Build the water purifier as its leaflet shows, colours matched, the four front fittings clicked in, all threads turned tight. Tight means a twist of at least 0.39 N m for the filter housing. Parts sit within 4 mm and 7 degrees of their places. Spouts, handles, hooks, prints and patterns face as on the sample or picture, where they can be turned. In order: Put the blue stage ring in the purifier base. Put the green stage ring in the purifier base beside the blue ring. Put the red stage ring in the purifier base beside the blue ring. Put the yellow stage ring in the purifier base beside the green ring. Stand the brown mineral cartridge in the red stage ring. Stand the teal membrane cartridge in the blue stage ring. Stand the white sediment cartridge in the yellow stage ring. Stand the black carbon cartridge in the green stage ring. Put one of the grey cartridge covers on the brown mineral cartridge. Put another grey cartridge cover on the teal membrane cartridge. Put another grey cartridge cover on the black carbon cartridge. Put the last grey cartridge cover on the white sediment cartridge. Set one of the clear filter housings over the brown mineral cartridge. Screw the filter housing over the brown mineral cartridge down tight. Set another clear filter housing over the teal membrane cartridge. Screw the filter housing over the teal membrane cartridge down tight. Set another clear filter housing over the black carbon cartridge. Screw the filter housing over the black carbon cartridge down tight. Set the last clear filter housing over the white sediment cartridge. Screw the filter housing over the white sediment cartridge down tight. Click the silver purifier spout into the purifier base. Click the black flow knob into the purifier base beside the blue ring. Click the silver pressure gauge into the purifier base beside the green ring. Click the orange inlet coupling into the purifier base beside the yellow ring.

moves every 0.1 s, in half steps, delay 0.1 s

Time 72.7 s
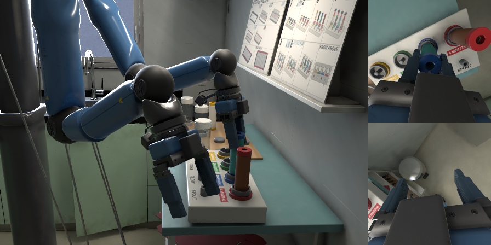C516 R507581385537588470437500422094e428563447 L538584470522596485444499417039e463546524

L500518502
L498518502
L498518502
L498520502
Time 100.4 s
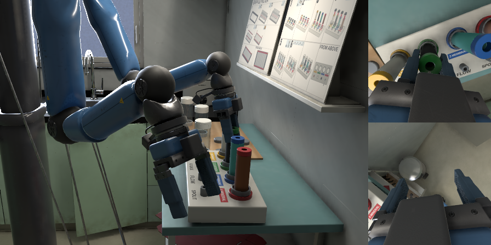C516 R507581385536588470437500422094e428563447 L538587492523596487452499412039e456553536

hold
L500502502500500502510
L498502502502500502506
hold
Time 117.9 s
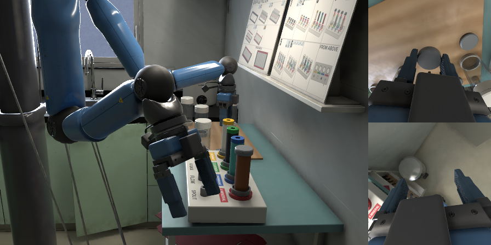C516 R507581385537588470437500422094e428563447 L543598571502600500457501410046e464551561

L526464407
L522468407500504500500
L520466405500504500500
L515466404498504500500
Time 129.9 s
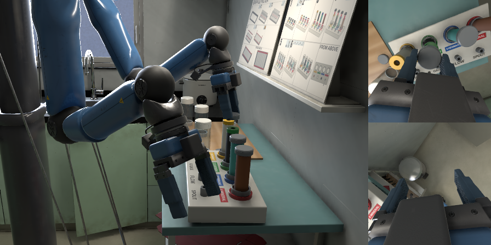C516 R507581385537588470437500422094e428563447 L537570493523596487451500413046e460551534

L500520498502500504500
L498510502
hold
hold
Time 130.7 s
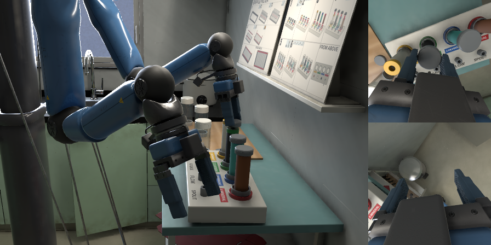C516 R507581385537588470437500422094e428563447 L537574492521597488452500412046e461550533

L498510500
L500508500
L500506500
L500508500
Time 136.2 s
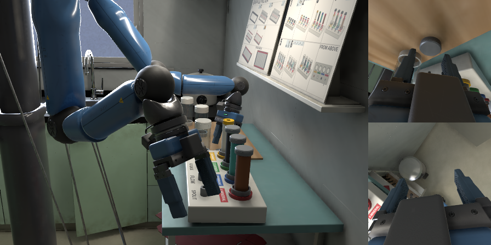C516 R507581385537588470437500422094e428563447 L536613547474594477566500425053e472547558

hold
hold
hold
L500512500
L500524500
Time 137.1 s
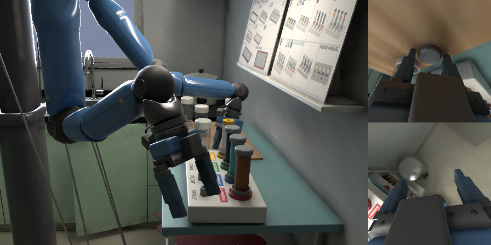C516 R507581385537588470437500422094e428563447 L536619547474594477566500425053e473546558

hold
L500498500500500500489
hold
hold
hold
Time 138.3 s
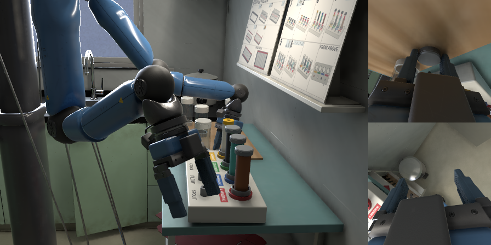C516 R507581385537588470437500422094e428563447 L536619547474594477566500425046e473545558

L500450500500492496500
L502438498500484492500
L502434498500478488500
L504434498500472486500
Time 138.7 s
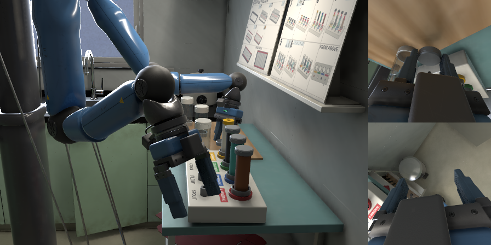C516 R507581385537588470437500422094e428563447 L537607547481595475572497431046e469549558

L504434498498468486500
L506436500498468484500
L506436498496468484500
L506436494494468484500
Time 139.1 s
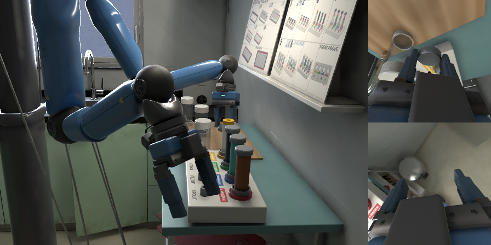C516 R507581385537588470437500422094e428563447 L538593547499596472585486450046e461553558

L506436484494468486500
L503438472492468490500
L503444458490468494500
L501452446488468498500
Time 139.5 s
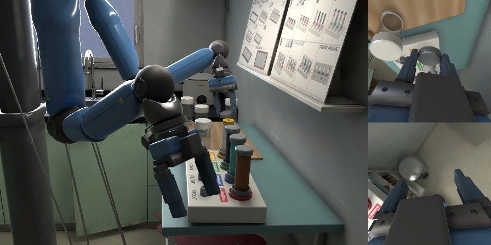C516 R507581385537588470437500422094e428563447 L539579542515594468593476473046e457555558

L498462440488468504500
L498470438488468506500
L498474436488468508500
L496478436490468512500
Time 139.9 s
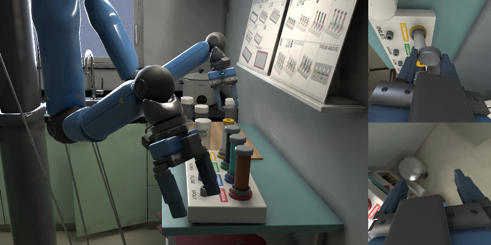C516 R507581385537588470437500422094e428563447 L538571529521591465597477499046e456555554

L496486440494470516500
L495496448497474520500
L495510464499480522500
L495522480501484520500
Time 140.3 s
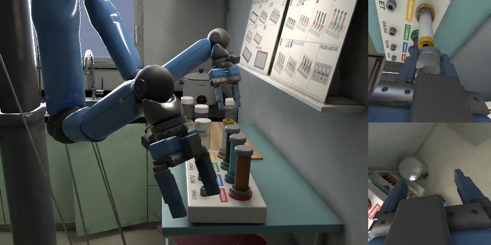C516 R507581385537588470437500422094e428563447 L537569516516592465597491521046e459554549

L498522492500490514500
L498518500500494508500
L498510502
hold
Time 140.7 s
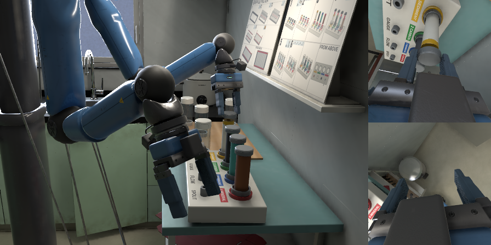C516 R507581385537588470437500422094e428563447 L537573514510594467596500528046e461553548

hold
L500500500
hold
L500504500
L500508500
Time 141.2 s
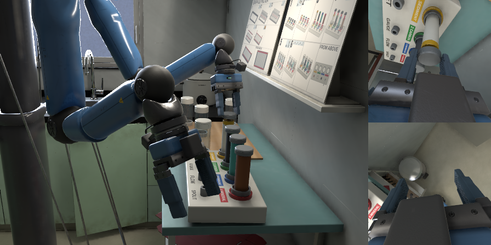C516 R507581385537588470437500422094e428563447 L537573514510594467596500528046e461553548

L500510500
L500510500
L500510500
L500510502
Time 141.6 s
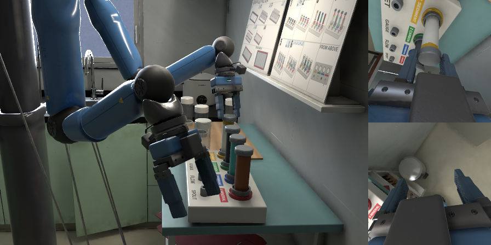C516 R507581385537588470437500422094e428563447 L537576514510594467596500528046e460553548

L500512502
L500512500
L500508500
hold
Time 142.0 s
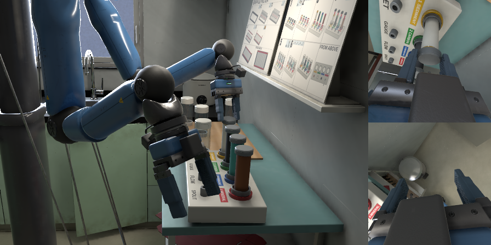C516 R507581385537588470437500422094e428563447 L537578514510594467596500528046e459554548

hold
hold
L498504500502500502510
L498504500502500502507
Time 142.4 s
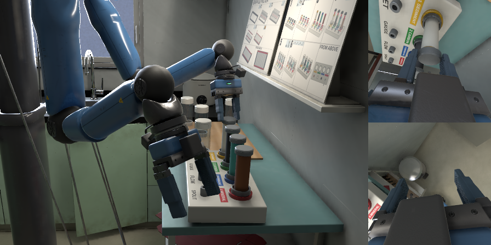C516 R507581385537588470437500422094e428563447 L537578514510594467596500528046e459554548

L500502500
hold
hold
hold
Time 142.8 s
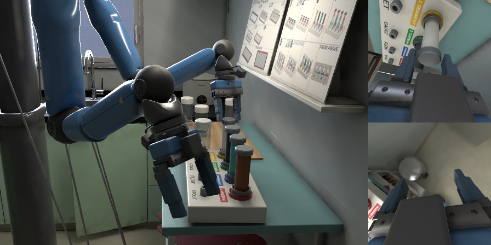C516 R507581385537588470437500422094e428563447 L537578514509594467596500528053e459554548

hold
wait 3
L498498502
hold
hold
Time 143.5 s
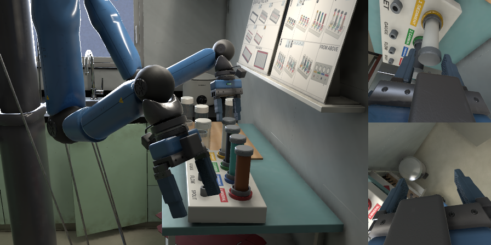C516 R507581385537588470437500422094e428563447 L537578515509594467596500528053e459554548

hold
L498490500502504498500
L498480502502510496500
L496480506504514492500
L494488512506516490505
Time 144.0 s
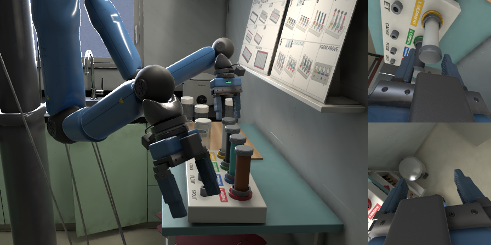C516 R507581385537588470437500422094e428563447 L537576515510594468597499524053e459554548

L488494518508520488500
L487498524512524484509
L487500526514528482500
L487502526515528480513
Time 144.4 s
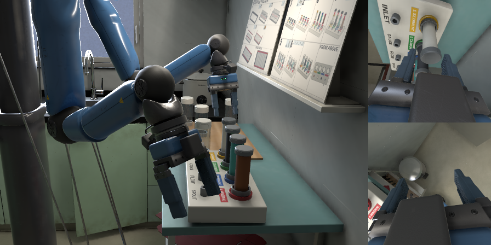C516 R507581385537588470437500422094e428563447 L535574519514595472599488509053e456555549

L487502528516528482500
L485500528518528484500
L485500530520528485500
L483502530522528489500
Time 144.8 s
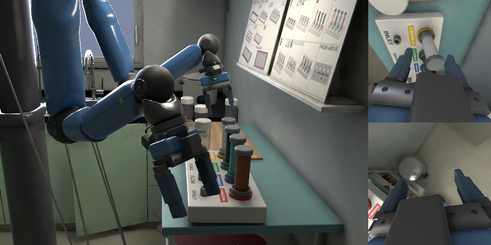C516 R507581385537588470437500422094e428563447 L532575525523595480595474485066e450558550

L483502530522528491500
L483502530524528491500
L483502530524528491500
L481502531522528493500
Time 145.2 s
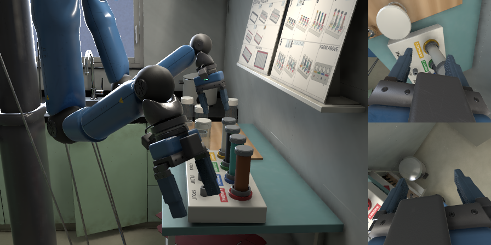C516 R507581385537588470437500422094e428563447 L528575532527596490587471460066e444560551

L481500531522528493500
L483500530524530495500
L483504530522530501500
L481506529520528507500
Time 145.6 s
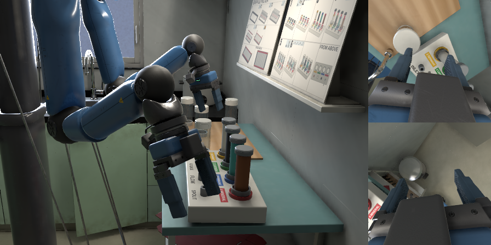C516 R507581385537588470437500422094e428563447 L524575539531595501574476437066e439561552

L481512527520530509500
L485516524520530509500
L487520520516528510500
L490524514512526508500
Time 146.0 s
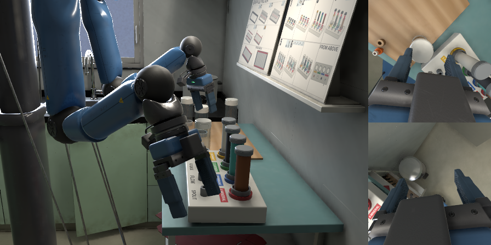C516 R507581385537588470437500422094e428563447 L520578545526596509558492419066e437561552

L494524506508520506500
L498520502504514504500
hold
L498502500
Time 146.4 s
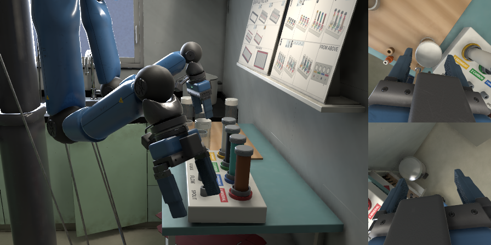C516 R507581385537588470437500422094e428563447 L519583547523597511544500410066e435562553

hold
L500500500
L500502500
L500512500
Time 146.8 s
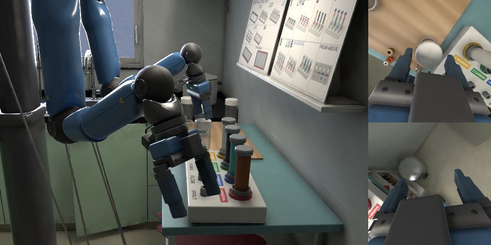C516 R507581385537588470437500422094e428563447 L518583547523597511544500410066e434562553

L500524500
L500530500
L500532500
L500532500
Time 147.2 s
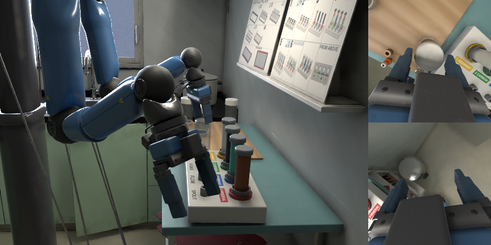C516 R507581385537588470437500422094e428563447 L518588547523597511544500410066e432562553

L498528498
L498516498
L500504500
hold
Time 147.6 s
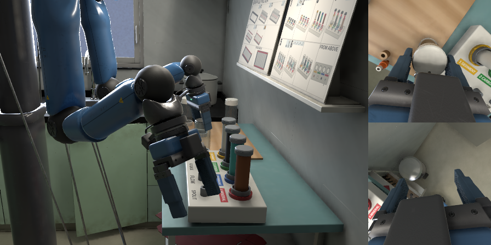C516 R507581385537588470437500422094e428563447 L518594546523597511544500410066e430562554

L500498500500500500487
hold
hold
hold
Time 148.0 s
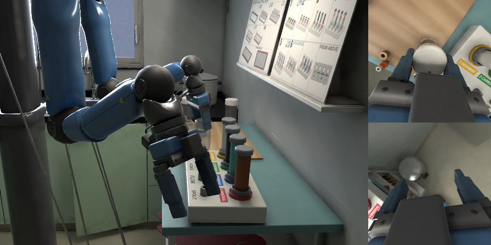C516 R507581385537588470437500422094e428563447 L518594546523597511544500410060e430562554

hold
hold
L500482500500500500504
L502464500500500498500
L504452500498500488500
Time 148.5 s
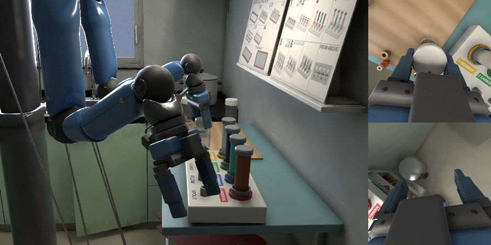C516 R507581385537588470437500422094e428563447 L518591546523597511544500410060e431562554

L504442500497500478500
L504420500495500474500
L506402498495500472500
L506394498495500472500
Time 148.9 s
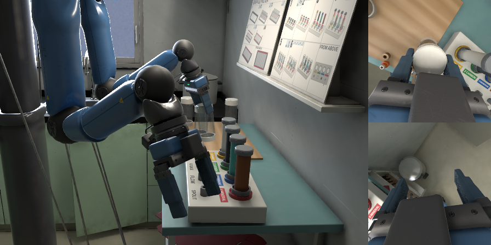C516 R507581385537588470437500422094e428563447 L520576546539592508543490410060e429563554

L508390496495502472500
L510392488497510472500
L511400470501520474500
L516422440501526480500
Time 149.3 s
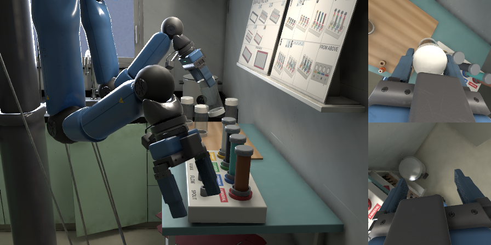C516 R507581385537588470437500422094e428563447 L521552544558582503535479409060e433562553

L520444411500530486500
L521468395502532494500
L523484389504532498500
L521492389504532502500
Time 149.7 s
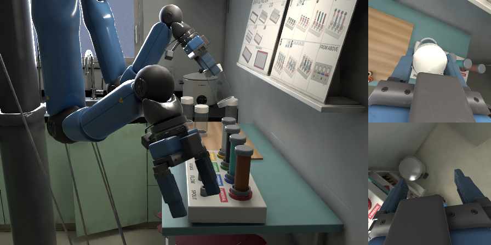C516 R507581385537588470437500422094e428563447 L526541524564577491511479403060e442560548

L519496389506532504500
L519496391506532506500
L519496391508532506500
L517496392510532506500
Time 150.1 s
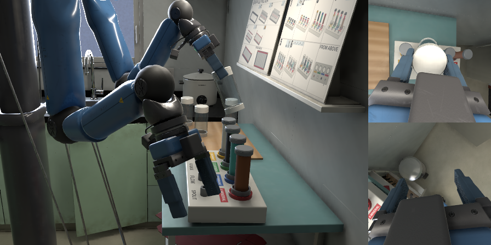C516 R507581385537588470437500422094e428563447 L530540500557579480488484402060e451556538

L517496390510532508500
L519496391512532508500
L519496393514532510500
L517496396514532512500
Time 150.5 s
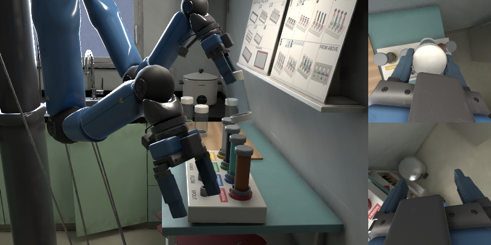C516 R507581385537588470437500422094e428563447 L534540475547585475465492407060e460548526

L515498400516530514500
L514502408516528514500
L512508420516526516500
L507520444514520516500
